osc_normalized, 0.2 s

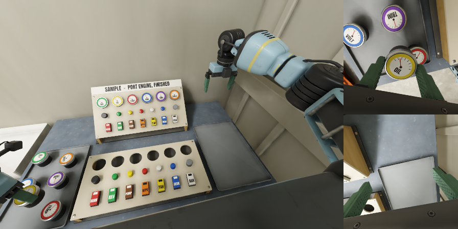R 604 -342 1090, 1 0 -100, -1 -100 0, 110. L 316 396 991, 0 -1 -100, -52 -85 1, 57. Base. Head -11 44. Camera 116 -16 1430, 71 -14 -69, -20 -98 0

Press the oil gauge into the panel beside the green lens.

[0.000, 0.000, 0.000, 0.000, 0.000, 0.000, -1.00, 0.113, -0.279, 0.007, 0.009, 0.006, 0.256, 0.24, 0.000, 0.000, 0.000, 0.000, 0.000]
